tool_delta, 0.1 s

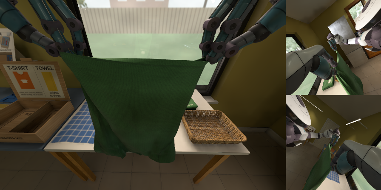R 147 41 210, -47 88 5, -88 -47 10, 0, tips 16 49 153, 26 60 154, 7 60 155. L -154 41 218, 47 88 3, -88 47 -7, 0, tips 23 -49 153, 39 -61 155, 6 -61 154. Base. Head 0 35. Camera 582, 0 57 82, 100 0 0

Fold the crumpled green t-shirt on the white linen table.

R500500501t508526490i503484493m500491495 L500500501t502477490i490516493m500508496 B500500500
